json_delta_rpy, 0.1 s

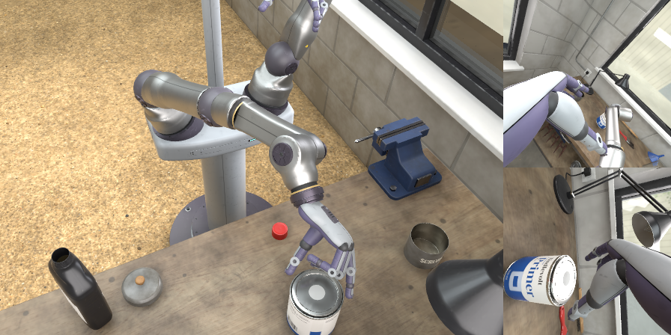R 808 -52 1066, 50 -47 -73, 76 64 10, 66, tips 16 -9 137, 28 112 138, 5 36 99, -11 31 88. L 286 99 1315, 76 -56 -34, -56 -82 10, 106, tips 17 12 136, 28 -115 137, 5 -116 138, -18 -116 134. Camera 1166 -329 1881, -62 24 -75, 35 94 0

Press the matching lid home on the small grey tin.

{"right": {"position": {"x": -1.9, "y": -0.5, "z": 2.9}}}
